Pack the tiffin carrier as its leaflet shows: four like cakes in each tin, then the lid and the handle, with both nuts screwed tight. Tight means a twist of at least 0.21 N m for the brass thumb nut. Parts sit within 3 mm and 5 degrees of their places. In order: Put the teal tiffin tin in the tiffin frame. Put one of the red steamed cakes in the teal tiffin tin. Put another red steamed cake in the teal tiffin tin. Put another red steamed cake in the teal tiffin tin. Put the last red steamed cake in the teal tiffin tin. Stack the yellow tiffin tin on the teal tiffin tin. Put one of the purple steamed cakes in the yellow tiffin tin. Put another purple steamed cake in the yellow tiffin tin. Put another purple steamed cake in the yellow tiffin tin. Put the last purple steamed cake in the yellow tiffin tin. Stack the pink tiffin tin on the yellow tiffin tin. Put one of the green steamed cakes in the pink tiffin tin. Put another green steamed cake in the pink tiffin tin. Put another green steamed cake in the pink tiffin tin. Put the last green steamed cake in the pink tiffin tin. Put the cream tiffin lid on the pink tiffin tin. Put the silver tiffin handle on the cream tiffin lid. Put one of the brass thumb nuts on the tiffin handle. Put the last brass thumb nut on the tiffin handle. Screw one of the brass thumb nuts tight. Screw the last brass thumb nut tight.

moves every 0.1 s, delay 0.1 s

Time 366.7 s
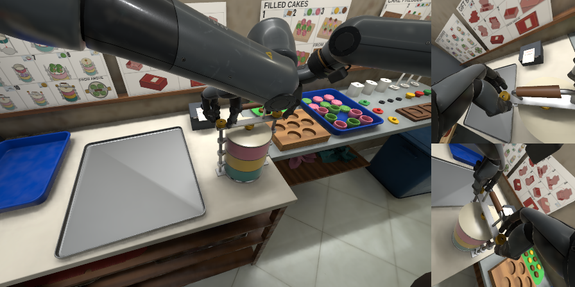C543 R543571359500600502416499554030t517524624i526570624m506570625r487540566e614520272 L504573347499600499579500439029t518476623i526431624m506430624r487460564e449498284 E493543

L500500499499496500500r500500502
hold
R500500500499500500500 L500500500500500500500
hold
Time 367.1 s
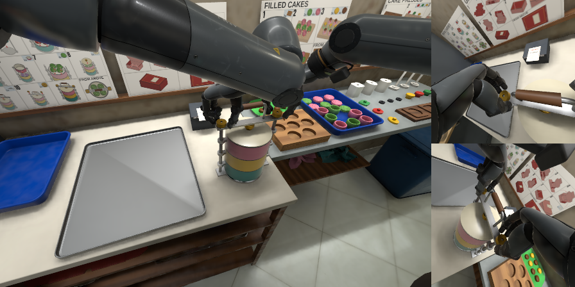C543 R543571359499600502414499551030t517524624i526570624m506570625r487540566e614520273 L504573347500600498583499445030t517476623i526431624m506430625r487460567e452499285 E493543

R500500500500500500500t500501500i500501501m500499500 Lm500501500
Rt500505500i500496500m500495500 Lt499494500i499505500m500507500
Rt500505500m500495500 Lt499489500i499511500m500511500
Rt500505500i499494500m500495500 Lt500498500i500502500m500501499
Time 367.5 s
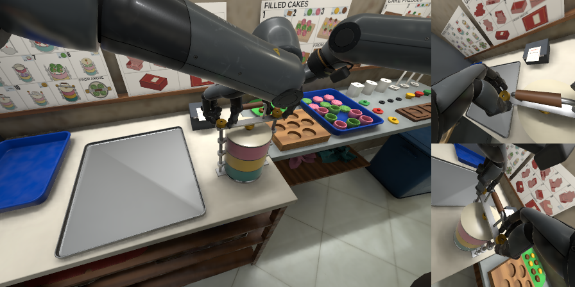C543 R543571359499600501414499551025t517526624i525568625m506567625r487540566e614520273 L504573347500600498583500445024t517474624i525433625m506434625r487460567e452499285 E493543

Rt500500499i500501500m500499500 Lt501491497i500502498m500504497r500500499
Rt501511497i500496499m500494498r500500499 Lt503478492i499508496m500509494r500500497
Rt502521493i499492497m500490495r500500497 Lm500510496
Rt503525492i499489497m500488495 Lt502481494r500500497
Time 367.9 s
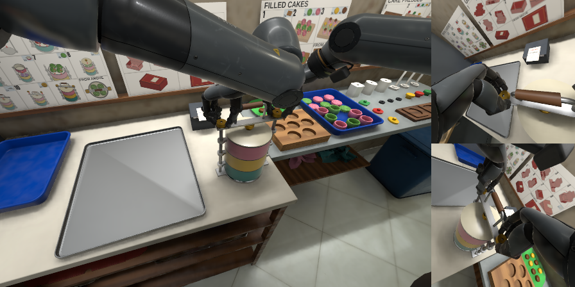C543 R543571359499600501414499551020t517529623i525565624m506565625r487540566e614520273 L504573347500600498583499445019t517471623i525435624m506435624r487460565e452499285 E493543

Rt503524492m500488495r500500497 Lt502480494i499510498m500511497r500500497
Rt503525491i499489497m500487495r500500497 L499499500500505500500m500511496r500500497
Rt503524492m500488495 L499499500500513500500r500500497
R499499500t502522492i499490497r500500497 L499499500500518500500
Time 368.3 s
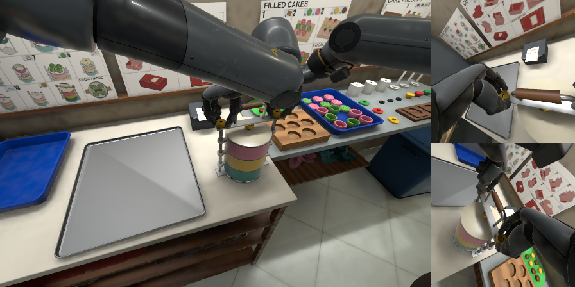C543 R543572359499600501414499551018t517530623i525565624m506564624r487541562e614520273 L504573347499600498580500440019t517471623i525435624m506436624r487460561e451499285 E493543

Rt502520493i499491497m500489496 L500499500500519500500t501480493r500499497
Rt502518494i499492498m500490496r500501497 L500499501500518500500t501477491i499511496m500511495e485495496
Rt502519494 L500499500500519500500t500474490i499513495m500512495r500499498
Rt502518494m500491496r500501498 L500499500500519500500t501472489i499515495m500513494r500499499
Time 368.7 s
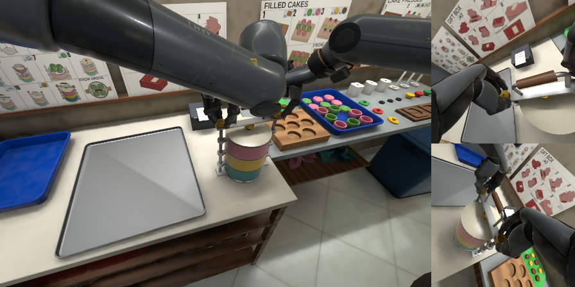C543 R543572359499600501414499551018t517530623i525565624m506564624r487541558e614520273 L504573347498600498561500420018t519470623i525435624m506436624r487459558e445498284 E493543

Rt501517495i499493498r500501499 L501499500500519499500r500499499
Rt501516495m500492497r500501499 L501499500500519499500t500473489r500499499
L501499500500520499500
Rt501515495i500494498 L501499500500520499500e482501496
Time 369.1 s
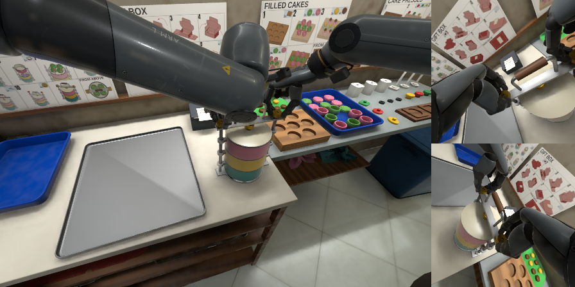C543 R543572359500600501414499551018t517529623i525564624m506564624r486542557e614520273 L504573347498600499536499407017t519469623i525435624m506437624r486457556e437497283 E493543

L501499500500520500500
Rt501516495 L502499500500519500500
Rt502518494i500493498 L502499500500519499500t498473489
Rt502520494m500491496 L502499500500515499500
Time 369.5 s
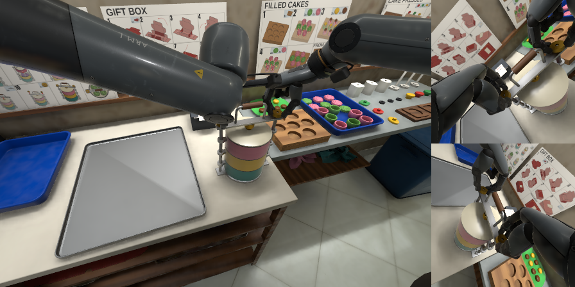C543 R543572359500600501414499551019t517529623i525564624m506564624r486543557e614520273 L503573347498600499508499400017t520469623i525434624m506437624r486457556e429498281 E493543

Rt502521494i499492498
hold
Lt496473489
Rt502519494i500493498
